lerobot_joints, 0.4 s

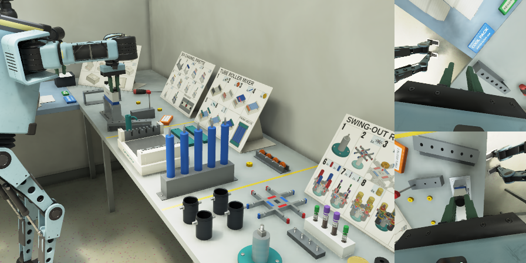R joints 112 37 -100 107 -89 82 -5, 458 -153 971, 0 0 -100, -97 26 0, 20. L joints 95 57 -75 118 86 -97 -29, 418 267 993, -1 1 -100, 100 1 -1, 30. Torso joints 469. Base. Camera -666 -1689 1508, 69 61 -38, 66 -75 0
{"right_j1.pos": 111.8, "right_j2.pos": 36.8, "right_j3.pos": -99.5, "right_j4.pos": 106.7, "right_j5.pos": -89.4, "right_j6.pos": 82.1, "right_j7.pos": -5.5, "right_grip.pos": 18, "left_j1.pos": 94.6, "left_j2.pos": 56.9, "left_j3.pos": -74.8, "left_j4.pos": 118.1, "left_j5.pos": 85.6, "left_j6.pos": -97.5, "left_j7.pos": -29.1, "left_grip.pos": 28, "t1.pos": 469.1, "forward.pos": 0.0, "left.pos": 0.0, "turn_left.pos": 0.0}

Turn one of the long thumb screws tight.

{"right_j1.pos": 112.4, "right_j2.pos": 36.6, "right_j3.pos": -100.1, "right_j4.pos": 106.5, "right_j5.pos": -89.0, "right_j6.pos": 81.8, "right_j7.pos": 46.6, "right_grip.pos": 0, "left_j1.pos": 94.7, "left_j2.pos": 56.9, "left_j3.pos": -74.7, "left_j4.pos": 118.2, "left_j5.pos": 85.6, "left_j6.pos": -97.5, "left_j7.pos": -29.1, "left_grip.pos": 28, "t1.pos": 468.7, "forward.pos": 0.1, "left.pos": -0.2, "turn_left.pos": 0.0}
